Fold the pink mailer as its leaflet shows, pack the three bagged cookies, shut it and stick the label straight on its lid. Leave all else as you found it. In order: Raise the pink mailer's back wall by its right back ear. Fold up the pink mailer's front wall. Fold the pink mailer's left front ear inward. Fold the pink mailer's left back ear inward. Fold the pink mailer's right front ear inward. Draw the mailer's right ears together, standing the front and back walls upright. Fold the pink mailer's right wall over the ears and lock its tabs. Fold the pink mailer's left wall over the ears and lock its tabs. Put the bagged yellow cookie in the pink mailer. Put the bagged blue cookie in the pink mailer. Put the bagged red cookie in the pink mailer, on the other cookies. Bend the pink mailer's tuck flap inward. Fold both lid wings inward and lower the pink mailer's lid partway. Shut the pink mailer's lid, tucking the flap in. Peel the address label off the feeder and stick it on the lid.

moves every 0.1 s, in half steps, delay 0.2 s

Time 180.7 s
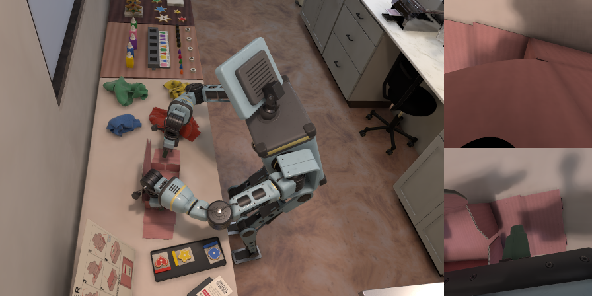C549 R477836525486598487495512599000e508798605 L482844452518598501498500600003e540790416

R501538562516494485500
R498544520
R499538501
R496526499501500499500
R496518499
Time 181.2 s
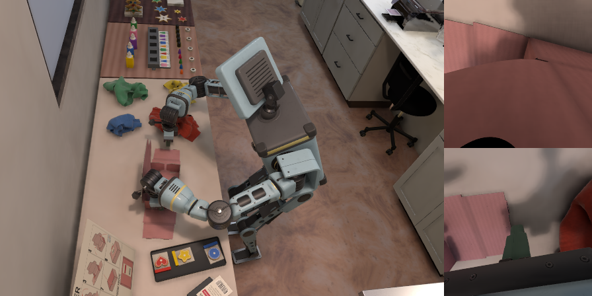C549 R479844542499600500489500599000e511798612 L482844452518598500498500600003e540789416

R497514497
hold
hold
R496468475492502506500
R492436445485506514500
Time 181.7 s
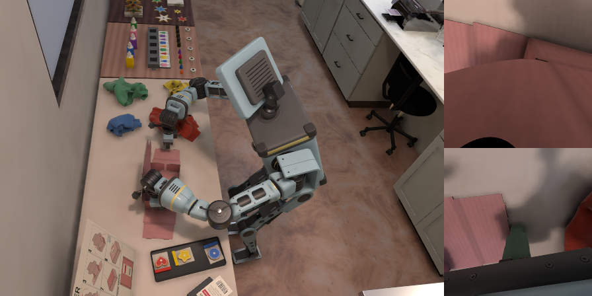C549 R479847542500600500489500599000e511799611 L482844452518598500498500600003e540789416

R487446409479510521500
R485482385474512523500e484510446
R484500373470512524500
R483502378472512526500
R490504397480510522500
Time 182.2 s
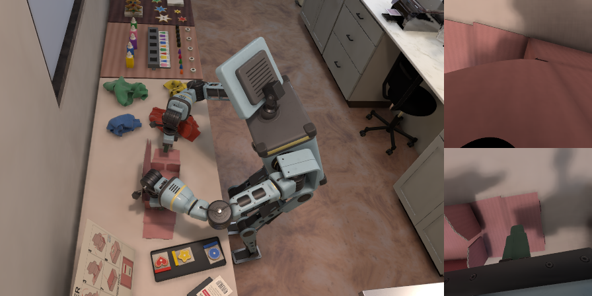C549 R476837521483597484496515599000e507799600 L482844452518598500498500600003e540789416

R491504423493506520500
R482504439497506521500
R469504451497506521500
R461502466498504517500e495494469
R462502477498504514500e494492479
